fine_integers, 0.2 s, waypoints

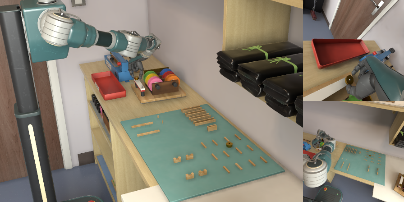R 474 274 83, 0 0 -100, -59 81 -1, 18, tips 15 24 124, 15 70 126, 6 44 74, -10 40 66, -22 40 59. Base. Camera -57 -1569 833, 28 86 -43, 94 -33 -4
47362,27436,8253,-9724,29862,-81,1808,1478,2397,12428,1534,7014,12552,580,4397,7394,-955,4024,6564,-2153,3954,5930,0,0,0

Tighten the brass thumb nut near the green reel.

47295,26681,8387,-9708,29875,-93,1487,1707,2716,12382,1517,6996,12547,568,4405,7414,-958,4025,6576,-2136,3949,5898,5,-6,-3
